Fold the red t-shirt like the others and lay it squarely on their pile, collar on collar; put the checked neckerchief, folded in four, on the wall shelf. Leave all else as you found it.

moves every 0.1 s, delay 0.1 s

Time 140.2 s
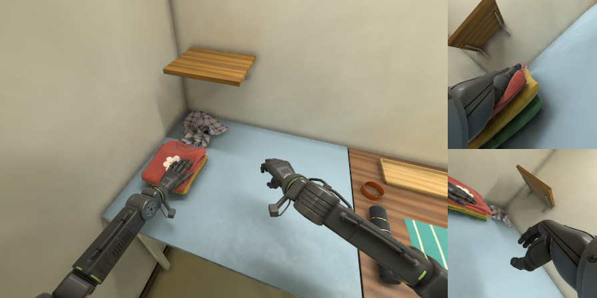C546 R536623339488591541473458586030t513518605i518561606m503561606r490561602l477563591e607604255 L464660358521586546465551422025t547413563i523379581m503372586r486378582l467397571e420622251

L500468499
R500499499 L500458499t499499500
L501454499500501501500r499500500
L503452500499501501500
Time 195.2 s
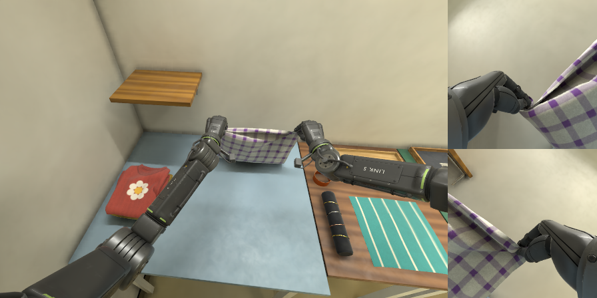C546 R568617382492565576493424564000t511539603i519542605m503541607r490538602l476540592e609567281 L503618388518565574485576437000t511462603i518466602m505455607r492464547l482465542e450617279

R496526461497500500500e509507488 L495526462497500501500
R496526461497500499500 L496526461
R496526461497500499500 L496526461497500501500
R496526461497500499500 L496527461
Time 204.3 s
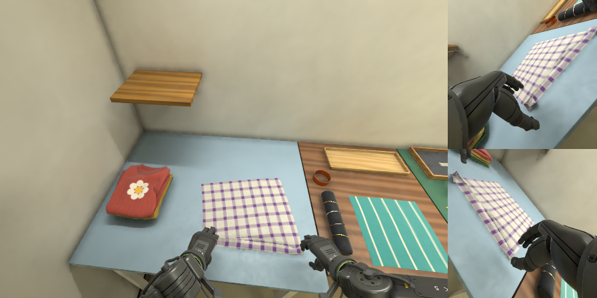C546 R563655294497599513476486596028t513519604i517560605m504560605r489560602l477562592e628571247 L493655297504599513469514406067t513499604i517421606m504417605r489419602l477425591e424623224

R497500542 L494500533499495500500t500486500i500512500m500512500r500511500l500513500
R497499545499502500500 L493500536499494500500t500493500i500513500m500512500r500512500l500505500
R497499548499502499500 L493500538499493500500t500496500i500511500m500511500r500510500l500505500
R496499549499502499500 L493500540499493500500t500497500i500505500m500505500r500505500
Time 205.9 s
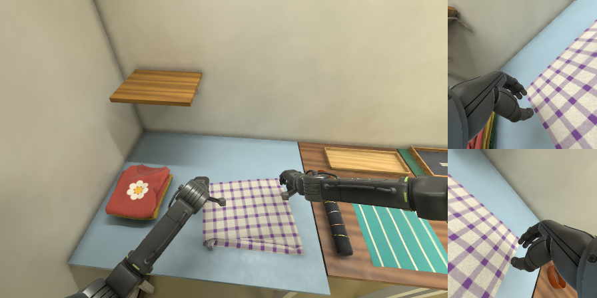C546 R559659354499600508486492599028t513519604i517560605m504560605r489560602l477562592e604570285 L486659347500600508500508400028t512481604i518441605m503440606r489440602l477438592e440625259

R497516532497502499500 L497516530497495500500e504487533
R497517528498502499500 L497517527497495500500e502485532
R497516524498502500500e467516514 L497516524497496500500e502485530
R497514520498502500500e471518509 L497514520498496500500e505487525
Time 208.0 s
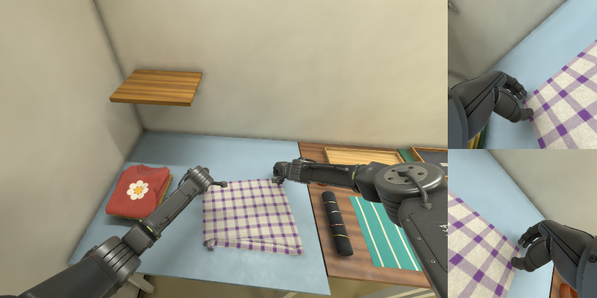C546 R558669370500600502490498599028t513519604i517560605m504560605r489560602l477562592e586577294 L485669362500600502510502401028t512481604i518441605m503440606r489440602l477438592e443618276

R500510496 L499510498
L500507498
hold
R499501498t500501500m500501500r500499500l500498500
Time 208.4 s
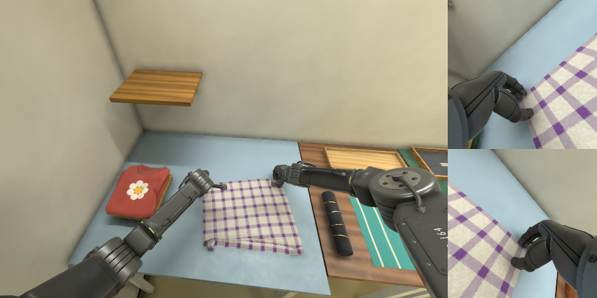C546 R558673369500600502490498599028t513519604i517560605m504560605r489560602l477562592e584580293 L485673362500600502510502401028t512481604i518441605m503440606r489440602l477438592e444619276

Rt500505499i500497499m500499500r500495500l500495500
Rt501510498i500495499m500498500
Rt501512498i500494499m500497500
Rt502517495i500491498m500495499l500498500 Lt501496500i500504500m500505499r500505500l500505500
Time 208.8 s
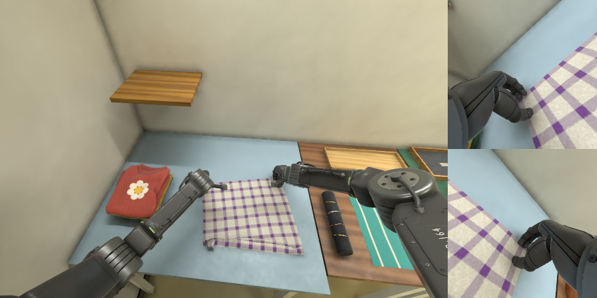C546 R558673369500600502490498599023t513523603i517557604m504559605r489556602l477558592e584580294 L485673362500600502510502401027t512481604i518441605m503440606r489440602l477438592e444619276

R500500498t503526488i500485495m500491497r500498500l500498500 L500502497i500505500m500506500r500506500
R500500496t504529484i499482494m500489497r500497500l500497500 L500502496r500506500l500505500
R500499495t503522487i499486494m500491497r500496500l500496500 L500502495t501496500i500505500m500505500r500506500l500505500
R500499495i499484494m500493498r500496500l500496500 L500502495i500505500m500505500r500506500l500505500
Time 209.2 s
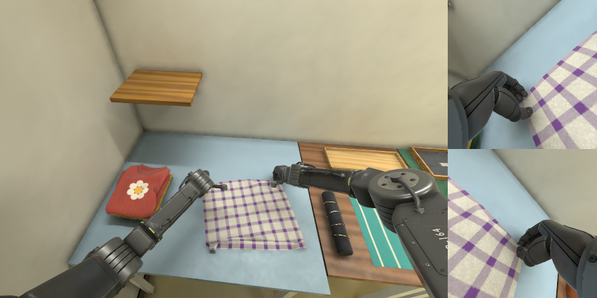C546 R558673369500600502490498599000t514541598i518550603m504551603r489553602l477555592e584580293 L485673362500600502510502401020t512478604i518445605m503446605r489446602l477443592e444619276

R500499495t504520487i500482493m500492498r500496500l500496500 L500502495t501497501i500505500m500505500r500506500l500505500
R500500495t504521487i501481493r500497500l500497500 L500502495t501497501i500505500m500505500r500506500l500505500
R500500495i502480492m501492498r500497500l500497500 L500502495t501497501i500505500m500505500r500506500l500505500
R500500495t505522486i503479491m501492497r500497500l500497500 L499502495t501496500i500505500m500505500r500506500l500505500
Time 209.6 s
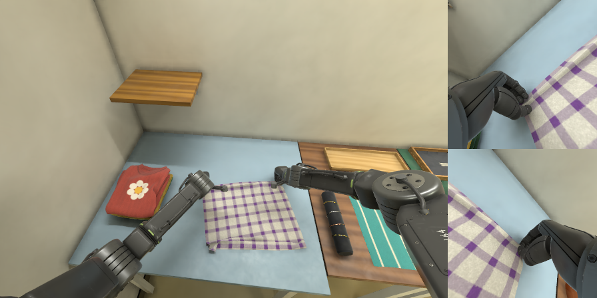C546 R558673367500600502490498599000t513542599i513550604m503548603r489549602l476550592e586580293 L485673361500600502510502401010t512473604i518450605m503451605r489453603l477449592e444619275

R500500495r500497500l501497500 L499502495t501496500i500506500m500505500r500506499l500505500
Rt504523485i501478490m500491496 Lt500496500i500506500m500505500r500506499l501505500
R500500497r500498500l500498500 L500502497t500496500i500506499m500505500l501505500
Rt502523485i498477490m500496499r500498500l500498500 Lt500495500i500506498m500506500l501505500
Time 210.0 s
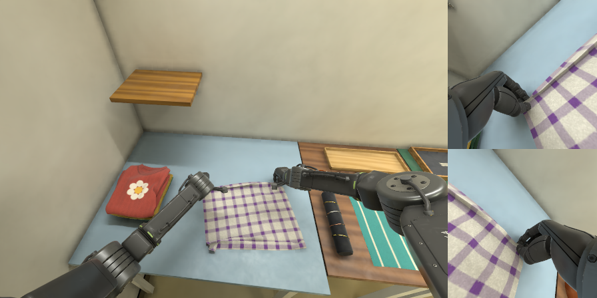C546 R558673366500600502490498599000t516543599i519550605m504543602r489545603l477547592e587580292 L485673360500600502510502401000t512469604i518456606m503457606r489460602l476455592e443620274

Rt502523484m501496499 Lt501495499m500502499l500504500
Lt503478491i498513494m501506496
Rt503524483i499475489m501495498r500498500l500498500 Lt505465480i497521489m501510493
Lt507459473i496525486m501513492
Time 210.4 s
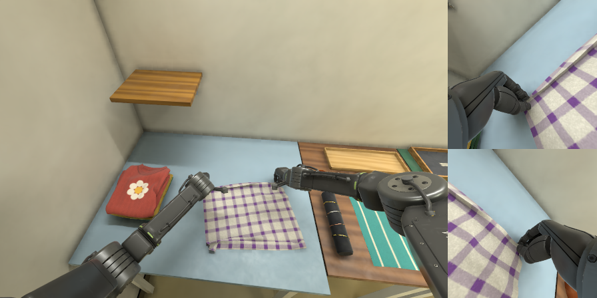C546 R558673366500600502490498599000t515543600i517550605m504542602r489544603l477545592e588580292 L485673360500600502510502401000t512468605i519458606m503459606r489462602l477460592e443620274

hold
Rt502525482i498475488
Rt502526482m500495497
hold
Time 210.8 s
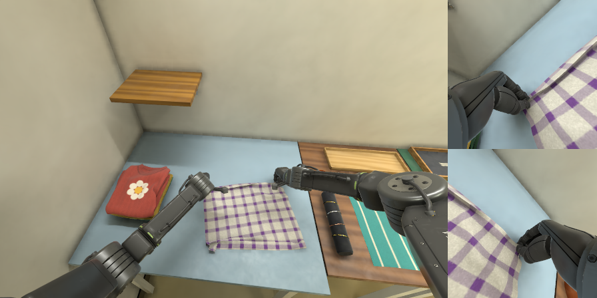C546 R558673366500600502490498599000t516542600i518550606m504542602r489542603l477544592e588580292 L485673360500600502510502401000t512467604i518458605m504459605r489462602l477460592e443620274

hold
Rr500499500l500499500
Ri498474488m500495498
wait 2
Rt503527481i498474487l500499500
Rr500499500
Rm501496498
Ri498473487
Rm500496498
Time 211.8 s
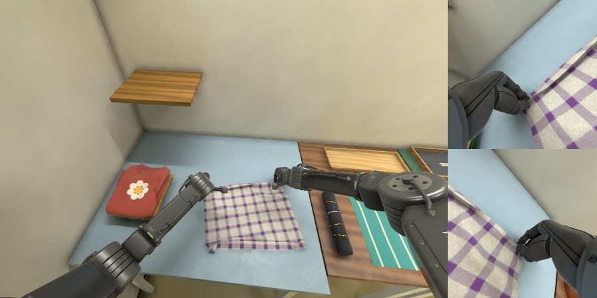C546 R558673366500600502490498599000t516543600i518550606m504539602r489540603l477542592e588580292 L485673360500600502510502401000t512467604i518458605m504459605r489462602l477460592e443620274

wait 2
Rt503527481i498472487
Rr500499500l500499500
hold
Rt503528480i498471486
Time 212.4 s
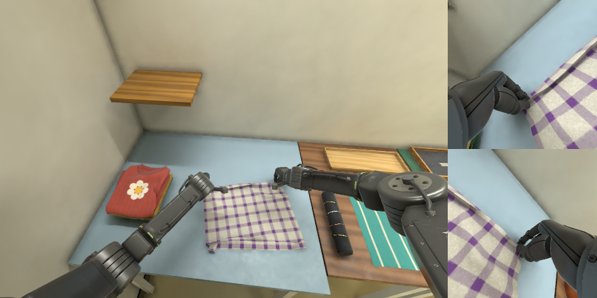C546 R558673366499600502490498599000t516544601i518551607m503536601r489540603l476541592e588580292 L485673360500600502510502401000t512466604i518458605m504459605r489462602l477460592e443620274

Rr500499500
Rl500499500
Rt503528479m501498499
hold
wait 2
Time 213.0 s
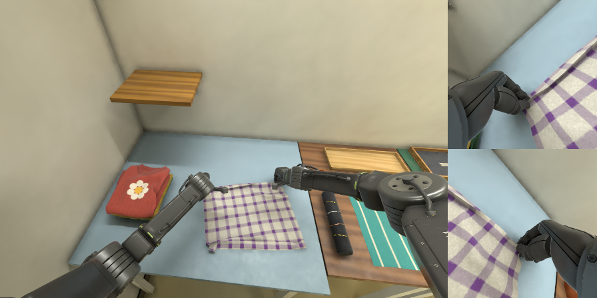C546 R558673366499600502490498599000t516544601i518551607m505537601r489539603l476540592e588580292 L485673360500600502510502401000t513466604i518458605m504459605r489462602l477460592e443620274

Ri497470486
hold
R499502498m499496498
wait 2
Ri496469485
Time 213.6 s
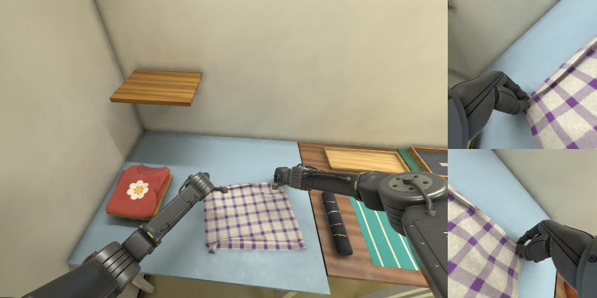C546 R558673366500600502490498599000t516544601i519551607m504534600r489539603l476540592e588580292 L485673360500600502510502401000t513466604i518458605m504459605r489462602l477460592e443620274

Rt502529479
hold
hold
hold
Rt503530478
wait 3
Rm500499500
hold
hold
Ri496468485
hold
hold
R499501499t503531477 L498501499
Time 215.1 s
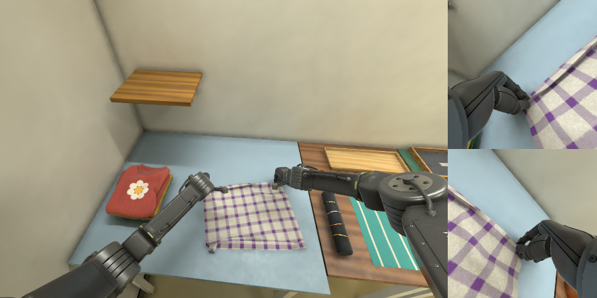C546 R558673366499600502490498599000t516543602i519551608m504533600r489539603l476540592e588580292 L485673360500600502510502401000t513466604i518458605m504459605r489462602l477460592e443620274

R499499499m500499499 L499499499500500500500
R499495499501500500500 L499496498501500500500
R499491499502500500500 L499492498
R499487499 L500487497502500500500
R499483499503500500500 L500482497503500500500
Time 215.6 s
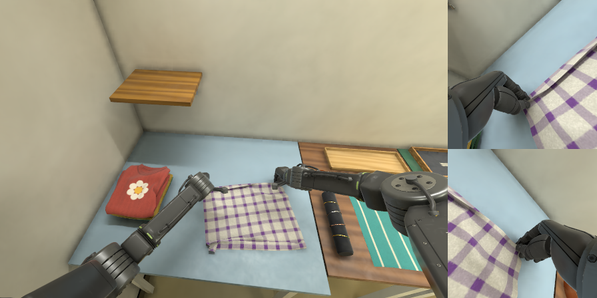C546 R558672366500600503490497599000t517544602i519551608m505535601r489539603l476540592e589580291 L485672359500600503510503401000t513466604i518458605m504459605r489462602l477460592e443620273

R500479497504500500500 L500479496505500500500
R499475495507501500500 L500475496507501500500
R499469491510501501500e526493486 L500469493510501501500
R499462487512502501500 L500462490512501501500
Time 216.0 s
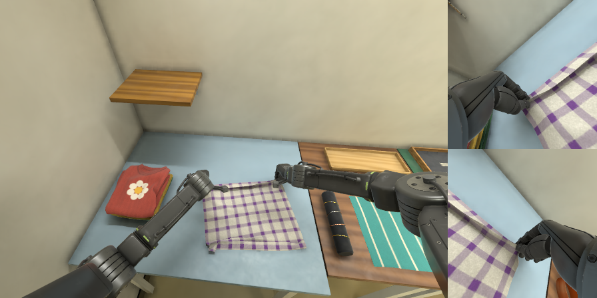C546 R558666366500600507490493599000t517544602i519551608m505535601r489539603l476540592e594577289 L485666358500600507510507401000t513466604i518458605m504459605r489462602l477460592e441620271

R499453484514502501500 L500454488513501501500
R500447480514502501500 L501448486514502501500t506462474e484501491
R500443480515501502500 L501444486514502501500
R501441481515501502500 L501442486515502501500
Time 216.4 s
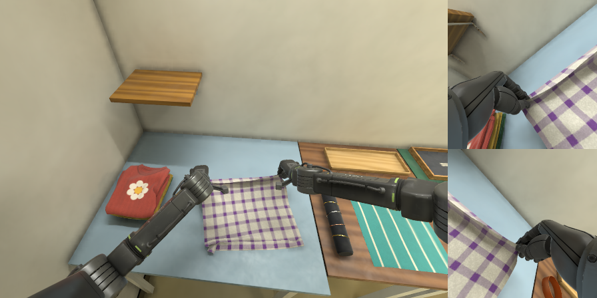C546 R558655362499598518492482598000t517544602i519551608m505535601r489539603l476540592e604575283 L485655356499598519508519402000t513466604i518458605m504459605r489462602l477460592e436622267

R502441484515502502500e526486477 L502442489515502501500
R504442488515503501500e522485480 L504443493515502501500
R506444493515503501500e518485483 L506444498515503501500
R509445496515503500500e516486484 L508444502515504501500
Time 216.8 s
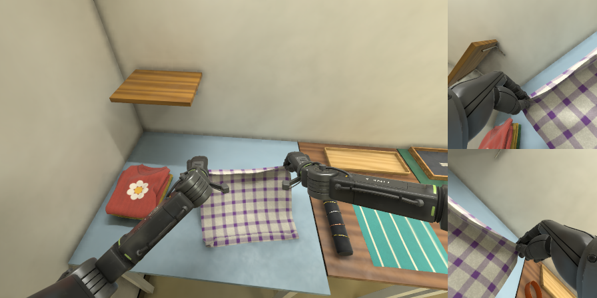C546 R559634357498593536495464593000t517544602i519551608m505535601r489539603l476540592e614570275 L486634353498593536506536407000t513466604i518458605m504459605r489462602l477460592e433621266

R510446498515503500500e514487484 L510445507515504500500e507497511
R511446499515504500500e513488485 L511446510515504500500e515499510
R511448500515504500500e511491486 L511448512515504500500
R511450501515504500500e509492488 L511451513515504500500
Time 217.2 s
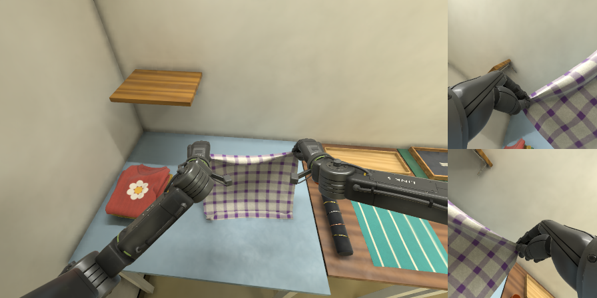C546 R562616357500586551498449586000t517544602i519552608m505535601r489539603l476540592e619566270 L489616355500586551502551414000t513466604i518458605m504459605r489462602l477460592e434620269

R509454503513503500500e506492492 L509454515514504500500
R507458505512503500500e505490495 L507458516512504499500
R506462508510502500500e503492497 L506461518510505499500
R506465510508501500500e502491499 L505465519508505499500
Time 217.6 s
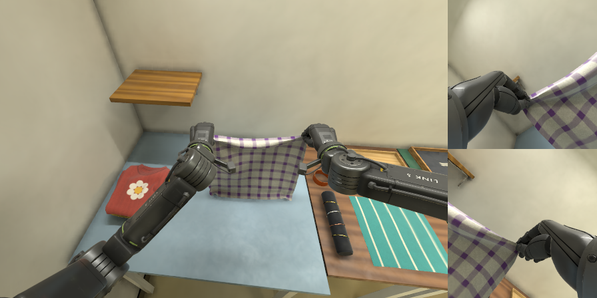C546 R565601358502578563501437578000t517544602i519552608m505535601r489539603l476540592e621563266 L492601361502578563498563422000t513466604i518458605m504459605r489462602l477460592e437618275

R506468512507500500500 L505468519507505499500
R506471513506500500500 L505471520507505499500
R505473514506501500500 L505473520506505500500
R504476514506501500500 L504476520506504500500
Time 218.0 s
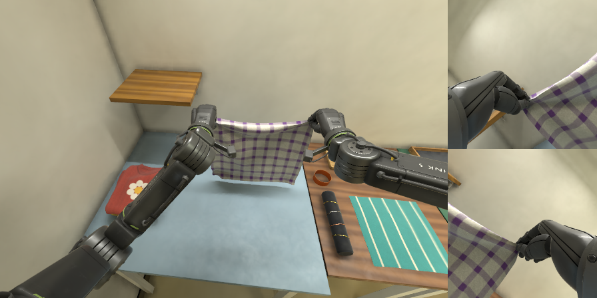C546 R567590362502572569502431572000t517545602i520552608m505535601r489539603l476540592e622560266 L495590367506572569494569428000t513466604i518458605m504459605r489462602l477460592e438614281

R503479514505500500500 L503480518505504499500
R503482513505500500500 L503483517505503499500
R502487510 L502487512
hold
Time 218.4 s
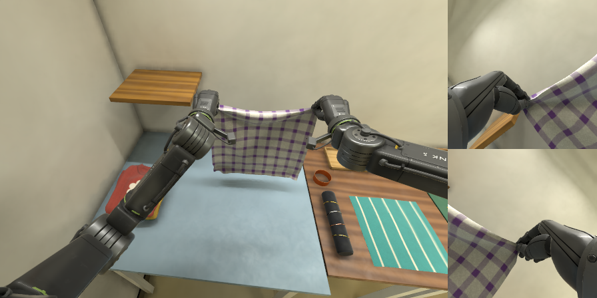C546 R569583367502568573502427568000t517545602i519552608m505535601r489539603l476540592e621559267 L496583374509568572491573432000t513466604i518458605m504459605r489462602l477460592e439610286

Rt502529478 L500496502501501500500
hold
hold
hold
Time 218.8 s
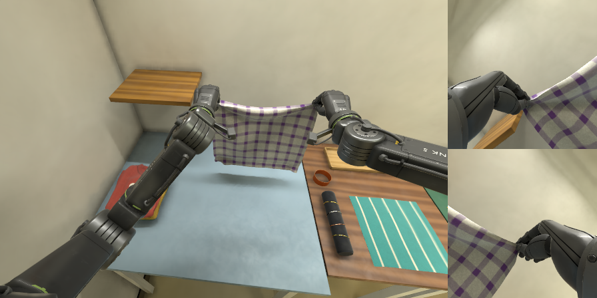C546 R569581369502567574503426567000t517545601i520552608m505536601r489539603l476540592e621558268 L497582376510567573491574434000t513466604i518458605m504459605r489462602l477460592e439609287

hold
hold
L498499498
hold
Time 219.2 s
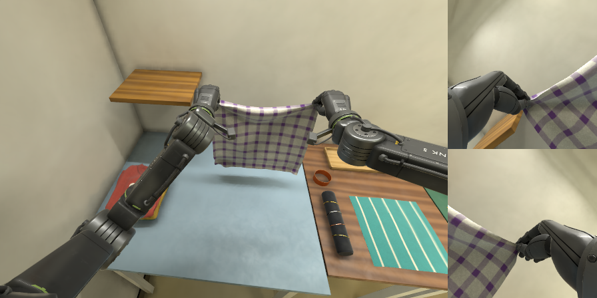C546 R569581369503567574503426567000t517545601i520552608m505536601r489539603l476540592e621559268 L497582376510567573491574434000t513466604i518458605m504459605r489462602l477460592e439609287

hold
hold
hold
hold
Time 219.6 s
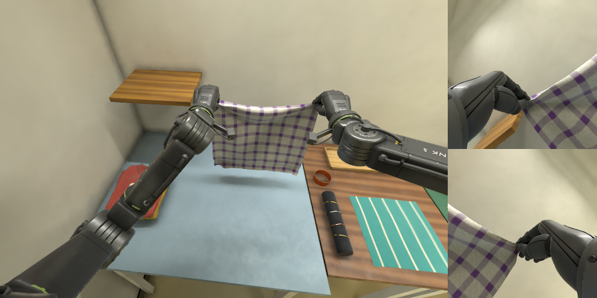C546 R569581369503567574503426567000t517545601i520552608m505536601r489539603l476540592e621559268 L497582376510567573491574434000t513466604i518458605m504459605r489462602l477460592e439609287

hold
hold
hold
hold
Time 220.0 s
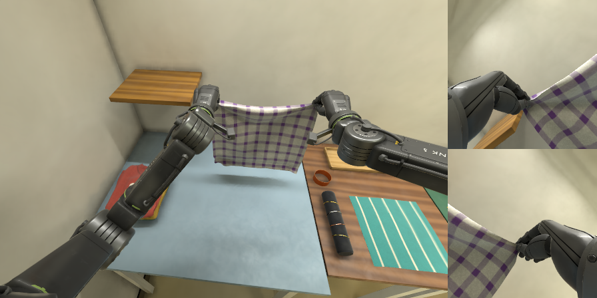C546 R569581369503567574503426567000t517545601i520552608m505536601r489539603l476540592e621559268 L497582376510567573491574434000t513466604i518458605m504459605r489462602l477460592e439609287

hold
hold
hold
hold
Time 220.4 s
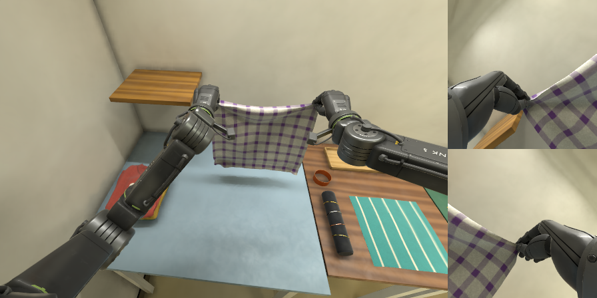C546 R569581369503567574503426567000t517545601i520552608m505536601r489539603l476540592e621559268 L497582376510567573491574434000t513466604i518458605m504459605r489462602l477460592e439609287

hold
R500499506 L499500506
R501500513501499500500 L500500513501500500500
R502500519 L500501520
R501502522502499499500e492500512 L501501523502500499500
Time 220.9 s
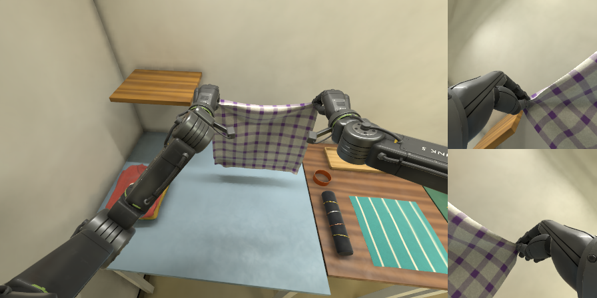C546 R570581371502567574503426567000t517545601i520552608m505536601r489539603l476540592e621559269 L497582377510567573491574434000t513466604i518458605m504459605r489462602l477460592e439609288

R502502524502499499500 L501502524
R502503525502498499500 L501503525502500499500
R502504526 L501504526502500500500
R502505527502498500500 L501505527502500500500e507490512
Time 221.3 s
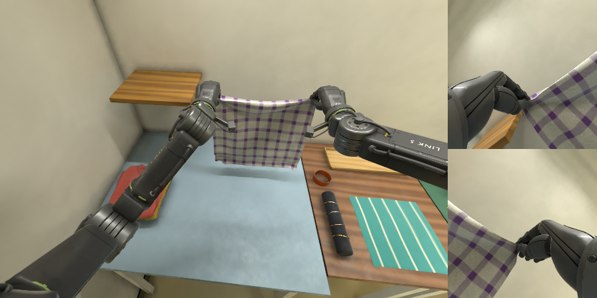C546 R571583379502566576501424566000t517545601i520552608m505536601r489539603l476540592e618560272 L497583385511566574491575435000t513466604i518458605m504459605r489462602l477460592e442607290

R503507529 L502508528502500500500e504487514
R503510530502499500500 L502510530e503484515
R502514532502500500500 L501515532502500499500e508485514
R502519533 L501519534502500499500
